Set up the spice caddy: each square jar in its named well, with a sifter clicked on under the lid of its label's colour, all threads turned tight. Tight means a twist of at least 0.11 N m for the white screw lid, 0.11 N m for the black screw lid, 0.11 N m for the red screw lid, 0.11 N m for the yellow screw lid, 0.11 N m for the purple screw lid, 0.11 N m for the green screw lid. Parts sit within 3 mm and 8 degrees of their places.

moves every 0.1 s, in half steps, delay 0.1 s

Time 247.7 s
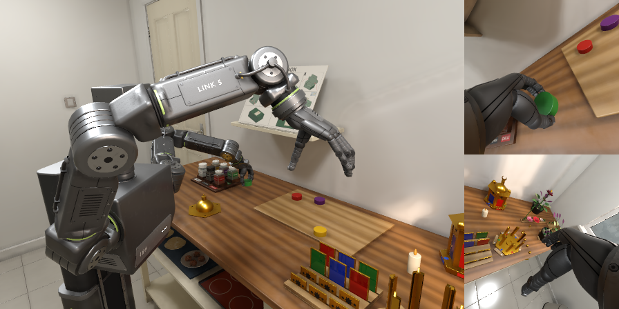C517 R538548383500600500596500471081t513490603i518589604m503590605r489590602l476588586e446527368 L510631577501600499445500417041t513488604i520434605m505435605r491465547l482465543e424572567

L441484627501454501500
L447484630501454501500
L454482632503456500500
L462484635503456500500
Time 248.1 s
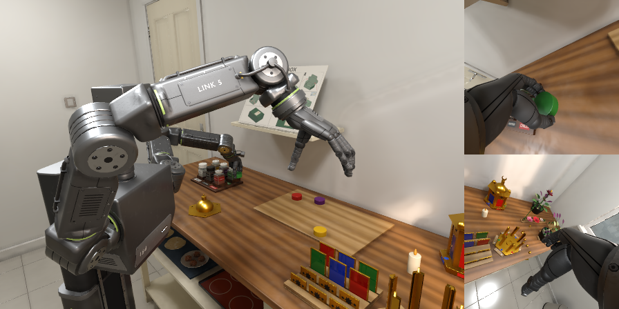C517 R538548383500600500596500471081t513490603i518589604m503590605r489590602l476588586e447527368 L501628598501600499468499405041t513488604i520434605m505435605r491465547l482465543e419570565

L472486636503456500500
L481490637501454501500
L489492634501456501500
L496494627503458500500
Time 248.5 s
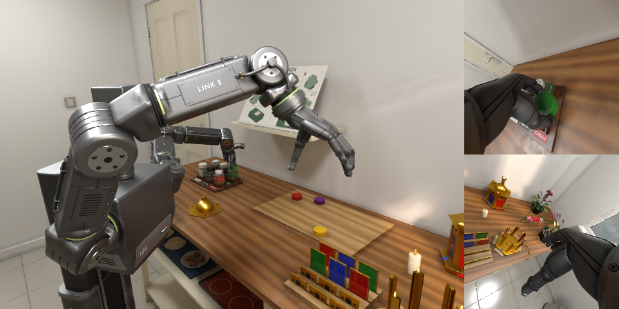C517 R538548383500600500596500471081t513490603i518589604m503590605r489590602l476588586e447527368 L496626621501600499494499400041t513488604i520434605m505435605r491465547l482465543e423570567

L501500606504464499500e583518515
L503506579506472500500e575512509
L503512550504482502500e555512506
L503514527
